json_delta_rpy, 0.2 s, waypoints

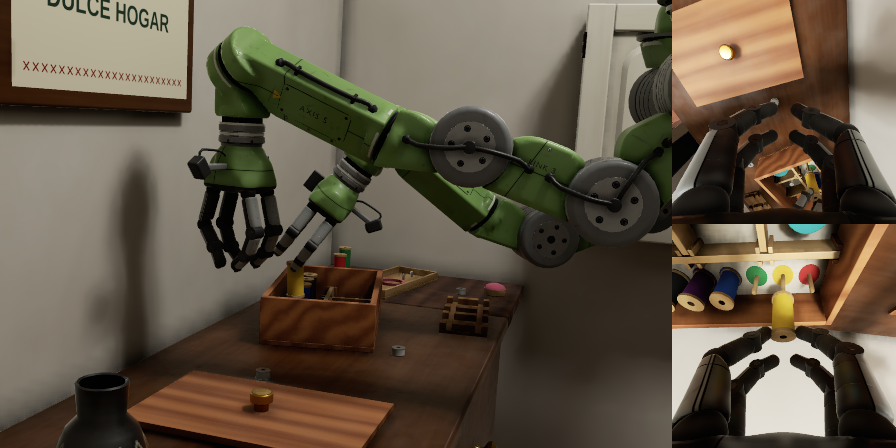R 658 4 134, 56 12 -82, -21 98 0, 24, tips 19 -20 147, 18 20 147, -18 15 145, -18 -13 145. L 639 247 169, 0 0 -100, 96 -29 0, 13, tips 18 14 146, 18 -15 146, -18 -15 146, -18 14 147. Base. Camera 213 1164 359, 30 -94 -14, -95 -31 5

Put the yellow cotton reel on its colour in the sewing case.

{"right": {"position": {"x": -0.8, "y": 0.2, "z": -0.8}, "rotation": {"roll": 0.2, "pitch": -0.4, "yaw": 0.0}, "grip": 0.07, "thumb": {"thumb_x": 0.0, "thumb_y": 4.9, "thumb_z": -1.4}, "index": {"index_x": 0.0, "index_y": -7.2, "index_z": -1.8}, "middle": {"middle_x": 0.0, "middle_y": -0.7, "middle_z": -0.5}, "ring": {"ring_x": 0.0, "ring_y": 0.3, "ring_z": -0.2}}, "left": {"thumb": {"thumb_x": 0.0, "thumb_y": -0.7, "thumb_z": -0.1}, "index": {"index_x": 0.0, "index_y": -0.1, "index_z": 0.0}, "middle": {"middle_x": 0.0, "middle_y": -0.1, "middle_z": 0.0}, "ring": {"ring_x": 0.0, "ring_y": 0.1, "ring_z": 0.0}}, "base": {"forward": 0.0, "left": 0.1, "turn_left": 0.0}}
